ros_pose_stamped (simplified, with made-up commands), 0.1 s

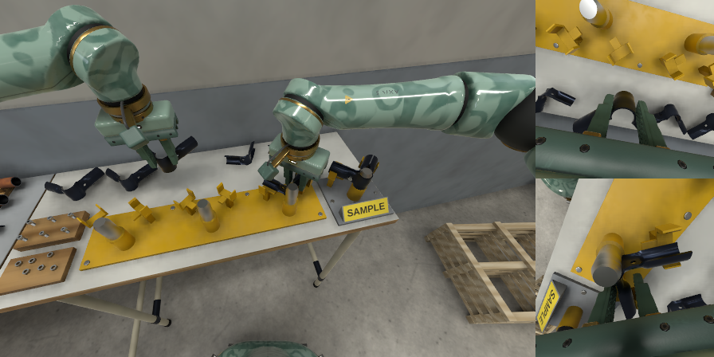R 478 -66 72, 11 -6 -99, 52 85 1, 25. L 478 221 149, 8 1 -100, -22 97 0, 32. Base. Head 0 50. Camera 171 0 452, 64 0 -77, 0 -100 0
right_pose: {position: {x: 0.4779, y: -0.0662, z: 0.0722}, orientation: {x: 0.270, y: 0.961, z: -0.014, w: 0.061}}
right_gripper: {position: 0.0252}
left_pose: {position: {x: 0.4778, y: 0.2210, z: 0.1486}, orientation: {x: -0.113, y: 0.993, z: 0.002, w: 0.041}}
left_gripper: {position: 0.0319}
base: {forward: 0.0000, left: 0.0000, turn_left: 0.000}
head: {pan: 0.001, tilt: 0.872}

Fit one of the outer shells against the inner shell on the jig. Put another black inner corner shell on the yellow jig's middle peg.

right_pose: {position: {x: 0.4775, y: -0.0662, z: 0.0781}, orientation: {x: 0.271, y: 0.961, z: -0.014, w: 0.060}}
left_pose: {position: {x: 0.4776, y: 0.2210, z: 0.1491}, orientation: {x: -0.113, y: 0.993, z: 0.002, w: 0.042}}
left_gripper: {position: 0.0241}
